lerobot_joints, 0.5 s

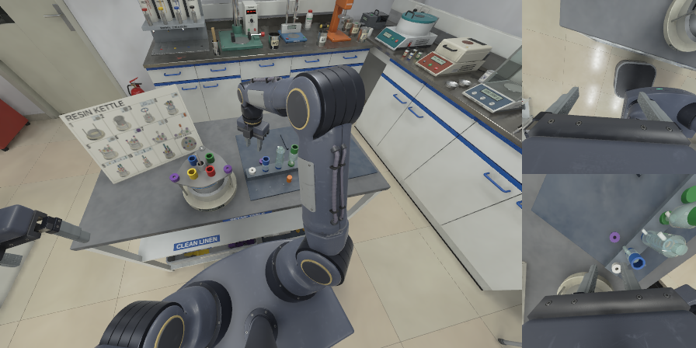R joints -29 35 -32 85 -3 65 56, 512 -187 145, 0 0 -100, -79 -61 0, 42. L joints -22 -19 -20 106 -26 93 2, 271 340 286, 0 0 -100, 0 -100 0, 110. Torso joints 486. Base. Head -22 55. Camera 39 -26 659, 53 -22 -82, -37 -93 0
{"right_j1.pos": -29.4, "right_j2.pos": 35.0, "right_j3.pos": -31.5, "right_j4.pos": 84.9, "right_j5.pos": -2.5, "right_j6.pos": 65.3, "right_j7.pos": 55.8, "right_grip.pos": 38, "left_j1.pos": -21.9, "left_j2.pos": -18.9, "left_j3.pos": -19.9, "left_j4.pos": 105.6, "left_j5.pos": -26.4, "left_j6.pos": 93.1, "left_j7.pos": 1.8, "left_grip.pos": 100, "t1.pos": 485.6, "forward.pos": 0.0, "left.pos": 0.0, "turn_left.pos": 0.0, "pan.pos": -22.0, "tilt.pos": 55.0}

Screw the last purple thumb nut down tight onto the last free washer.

{"right_j1.pos": -21.4, "right_j2.pos": 37.0, "right_j3.pos": -29.5, "right_j4.pos": 86.5, "right_j5.pos": -3.2, "right_j6.pos": 59.0, "right_j7.pos": 42.8, "right_grip.pos": 38, "left_j1.pos": -21.9, "left_j2.pos": -18.9, "left_j3.pos": -19.9, "left_j4.pos": 105.6, "left_j5.pos": -26.4, "left_j6.pos": 93.1, "left_j7.pos": 1.8, "left_grip.pos": 100, "t1.pos": 485.6, "forward.pos": 0.1, "left.pos": 0.2, "turn_left.pos": 0.0, "pan.pos": -22.0, "tilt.pos": 55.0}
